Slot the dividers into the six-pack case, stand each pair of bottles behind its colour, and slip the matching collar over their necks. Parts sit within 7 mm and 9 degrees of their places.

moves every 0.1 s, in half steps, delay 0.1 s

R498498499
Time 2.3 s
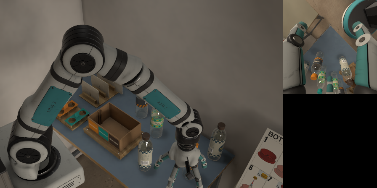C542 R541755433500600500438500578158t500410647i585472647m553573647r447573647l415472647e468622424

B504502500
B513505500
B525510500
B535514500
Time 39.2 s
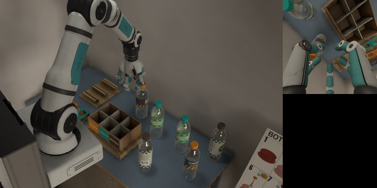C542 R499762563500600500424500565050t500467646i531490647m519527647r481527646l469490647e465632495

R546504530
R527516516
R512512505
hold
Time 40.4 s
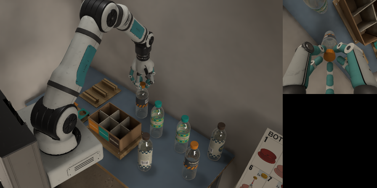C542 R507770569500600500424500565032t500476646i523493647m514519647r486520647l477493647e470640501

Rt500501500i498501499m498498499r502498499l501500499
Rt500503497i493502496m495493496r504494496l506502496
Rt500508496i488504494m492489494r507490494l512504494
Rt500511495i484505492m490487492r509487492l516505492
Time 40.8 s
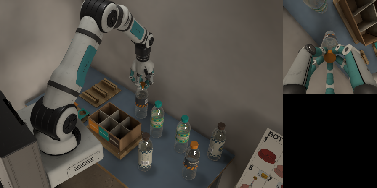C542 R507770569500600500424500565027t500478646i520493646m513517646r487518647l479493646e470640501

Rt500507497i490504495m494491495r506492495l511504495
Rr506492495
Ri490503495
R499490496
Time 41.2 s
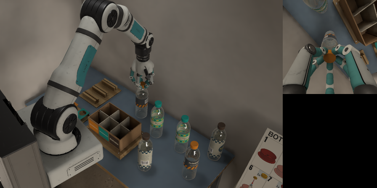C542 R507770569500600500424500565026t500479646i520494646m512517646r487517646l479493646e470640501

R499478496
R499460496
R497442495
R489424490
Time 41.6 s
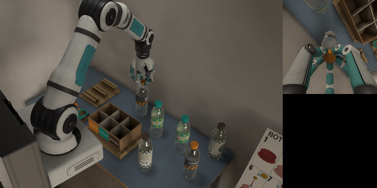C542 R507762569500600500424500565026t500478646i520493646m512517646r488517646l479493646e468636498

R475412483
R458412473
R444420464t500508496i489504494m494490494r507490494l512503493
R430438455t500509496i487504494m493489494r508489494l514504493
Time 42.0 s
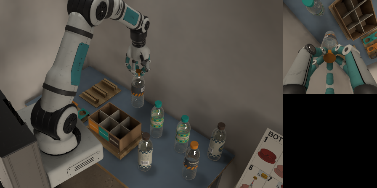C542 R499744564501600500424500565026t500479646i520493646m512517646r488517646l479493646e460625488

R420454449t500510495i486505493m492488493r509488493l515504492
R415468446
R413478445
R410486444r508488493
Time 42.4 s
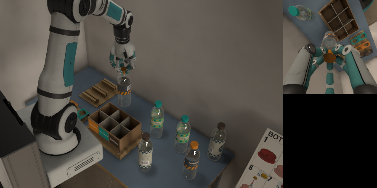C542 R481737554501600500424500565026t500479646i520493646m512516646r488517646l480493646e450617475

R410490444
R415494446
R420502449
R434512458
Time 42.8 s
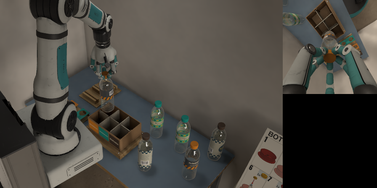C542 R462736543501600500424500565026t500479646i520493646m512516646r488517646l480493646e442612463

R458520473t500508496i487503494m493490494r507490494l512504494
R480518486t500509495i486504493m492488493r508489493l513504493
Rt500507496i490503495m495492495r505492495l510503495
hold
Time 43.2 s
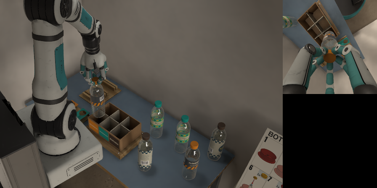C542 R456740539501600500424500565026t500478646i520493646m512516646r488517646l480493646e441612462

R501498496t500507497
hold
R501506498500500502500
R504516499499500502500
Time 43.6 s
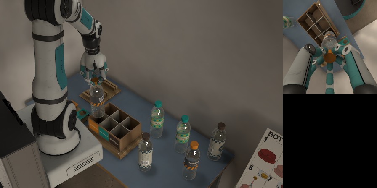C542 R456740539500600500424500565026t500478646i520493646m512517646r488517646l480493646e441612463

R504522499
R501524498
R499528496
R499530496
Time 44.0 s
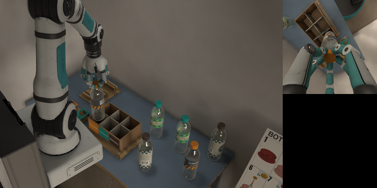C542 R457746539499600499424500565026t500478646i520493646m512517646r488517646l480493646e442613467

R500538498
R501548498
R501554498
R500556498
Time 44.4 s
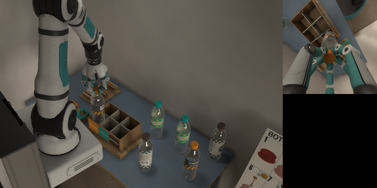C542 R457756539499600499424500565026t500478646i520493646m512517646r488517646l480493646e444616475

R500554498t500508496i488504494m494491495r506491495l512503494
R499550496t500510495i486504493m493489494r507490494l513503493
R501540496i485504492m492488493r508488493l515504492
R499528496t500509496i487504494m494490495r507490495l512503494
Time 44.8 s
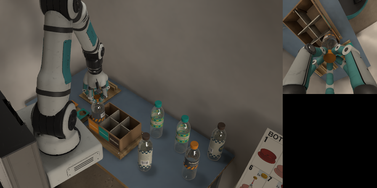C542 R457767539499600499424500565026t500479646i520493646m512516646r488517646l480493646e446620484

R500514498t500507497i489503495m495492496r505492496l510502496
hold
Rt500508496r506491495l511502495
Rt500509495i487504493m493490494r507490494l512503493
Rt500510495i486504493l513503493
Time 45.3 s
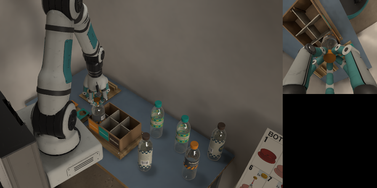C542 R457769539499600499424500565026t500479646i520493646m512517646r488517646l480493646e446621485

Rt500505498i493502497m497495497r503495497l506502497
R501500498t500499500i500500501m501500500r499500500l500500501
R501502498i501500500l499500500
Rt500499500m501501500r500501500l499499500
Rt500499500i501500500r500501500
Rt500498500i502499500m501501500r499501500l498499500
Rt500494500i506498500m503505500r496505500l494498500
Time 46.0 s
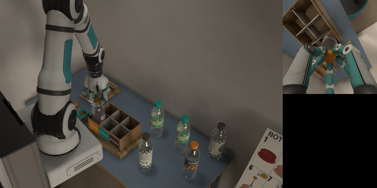C542 R457770539499600499424500565030t500477646i522493647m514518646r487519646l478492646e446621486

Rt500491500i510496499m505508500r494508500l491497500
R500496498i509497499m505508500
R499488496i506498500
R499476496
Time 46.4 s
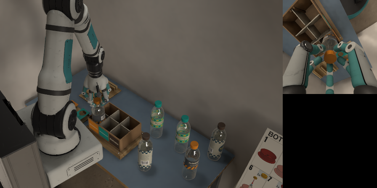C542 R457769539499600499424500565047t500468646i530490646m518525646r481525646l470490646e446621485

R503456495
R512444489
R541442474i500501500
R570452456
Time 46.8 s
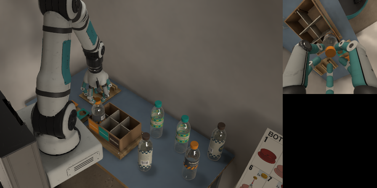C542 R459760538499600499424500565050t500467646i532489646m519527647r481527646l469489646e445616475

R588468446
R593486443
R595496442
R597500442
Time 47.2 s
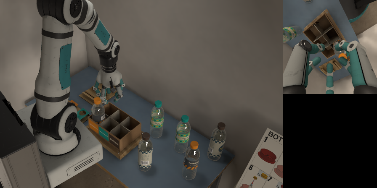C542 R477754527499600500424499565050t500467646i532490646m519527647r481527646l469489646e450614467

R597502440
R597504440
R597504442
R597502442
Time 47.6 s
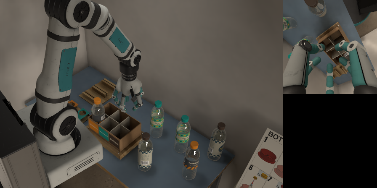C542 R498755515498600500424499565050t500467646i532490646m519527647r481527646l469489646e457615464

R597502442
R597504440
R597504440
R597504440
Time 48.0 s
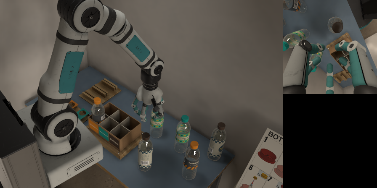C542 R518756502498600500424499565050t500467646i532490646m519527647r481527646l469489646e466617462

R597502442
R597502442
R595506442
R593510443501500498500
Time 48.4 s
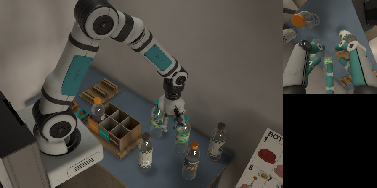C542 R539756490499600500424499565050t500467646i532490646m519527647r481527646l469489646e477621460

R587514444
R578520450
R555526464
R532526480
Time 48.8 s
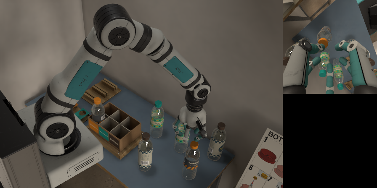C542 R557760479499600501424499565050t500467646i532490646m519527647r481527646l469489646e488627457

R512516491
hold
hold
R498498500500500498500
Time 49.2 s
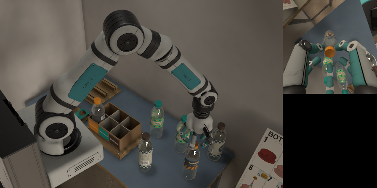C542 R560763477499600500424499565050t500467646i532490646m519527647r481527646l469489646e490629457

hold
hold
hold
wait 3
R496514501t500501500i498500500m499498500r501499500l501501500
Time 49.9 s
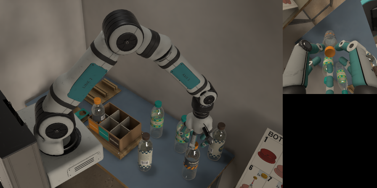C542 R560763478500600500424500565050t500467646i532490646m519527647r481527646l469489646e490629458

R494528501t500504500i495501500m497496500r503496500l505502500
R496530501t500508500i492502500m495493500r505493500l508503500
R498522500t500510500i490503500m494491500r507491500l510503500
R498510499t500511500i489504500m493491500r507491500l510504500
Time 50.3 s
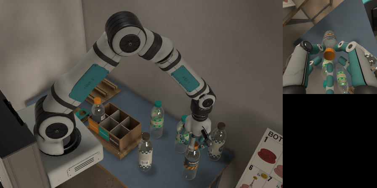C542 R559769478500600500424500565039t500473646i527491647m516522647r484522647l474491647e493631459

R498502499t500502499i496501498m497497498r502497498l504501498
Rt500505498i492503496m495493496r505493496l509503496
Rt500508495i488504492m492489492r508488492l513504492
Rt500510495i487504493m492488493l514505493
